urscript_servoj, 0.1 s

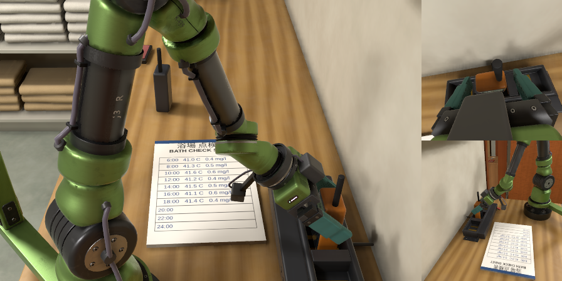R joints 10 11 4 145 -129 38 142, 349 -138 95, 53 -52 -67, -71 -71 0, 94. Camera -168 -371 643, 56 56 -61, 71 -71 0
servoj([0.1710, 0.1928, 0.0738, 2.5392, -2.2445, 0.6693, 2.4704])
rq_move(0)

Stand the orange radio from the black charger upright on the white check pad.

servoj([0.1754, 0.2180, 0.0756, 2.5354, -2.2845, 0.6835, 2.5040])
